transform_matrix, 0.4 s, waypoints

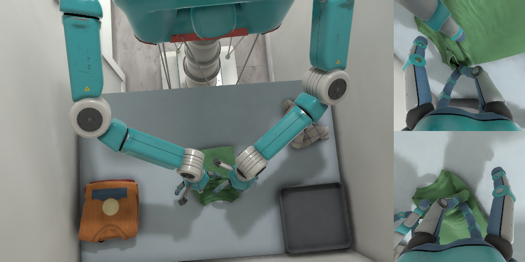R 532 -73 849, 31 7 -95, -91 -26 -32, 0, tips 0 -5 123, 75 0 122, 0 8 124, -75 0 122. L 544 54 848, 31 -12 -94, -93 -25 -27, 0, tips 0 6 123, 75 0 122, 0 -6 122, -76 0 122. Base. Camera 493 -74 1932, -13 1 -99, 10 99 0
right matrix: 0.269 -0.913 0.307 0.532 -0.963 -0.260 0.071 -0.073 0.015 -0.315 -0.949 0.849; gripper: 0.000; thumb: 0.000 -0.005 0.123; index: 0.075 0.000 0.122; middle: 0.000 0.008 0.124; ring: -0.075 0.000 0.122
left matrix: 0.206 -0.929 0.307 0.544 -0.960 -0.253 -0.123 0.054 0.192 -0.269 -0.944 0.848; gripper: 0.000; thumb: 0.000 0.006 0.123; index: 0.075 0.000 0.122; middle: 0.000 -0.006 0.122; ring: -0.076 0.000 0.122
base: 0.000 0.000 0.000

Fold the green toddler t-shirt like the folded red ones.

right matrix: 0.269 -0.913 0.308 0.532 -0.963 -0.259 0.071 -0.074 0.015 -0.315 -0.949 0.849; gripper: 0.011; thumb: 0.000 -0.020 0.122; index: 0.093 0.000 0.111; middle: 0.000 0.018 0.122; ring: -0.092 0.000 0.112
left matrix: 0.206 -0.929 0.306 0.544 -0.960 -0.253 -0.123 0.053 0.192 -0.269 -0.944 0.848; gripper: 0.012; thumb: 0.000 0.019 0.122; index: 0.092 0.000 0.111; middle: 0.000 -0.018 0.122; ring: -0.090 0.000 0.114
